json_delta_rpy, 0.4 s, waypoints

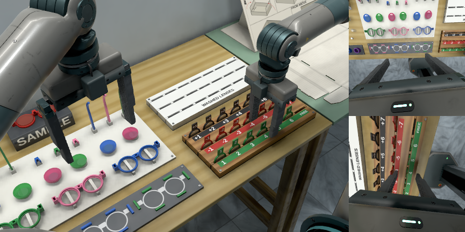R 440 -181 37, 0 0 -100, -99 11 0, 64. L 511 247 263, 0 0 -100, 0 -100 0, 128. Base. Camera 49 437 771, 56 -45 -70, -66 -75 -5

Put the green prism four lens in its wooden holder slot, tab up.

{"right": {"position": {"x": 7.5, "y": -6.6, "z": 60.0}}, "left": {"position": {"x": 0.0, "y": 0.2, "z": 0.1}, "rotation": {"roll": 0.0, "pitch": -0.1, "yaw": 0.0}}, "base": {"forward": -0.2, "left": 0.0, "turn_left": 0.0}}
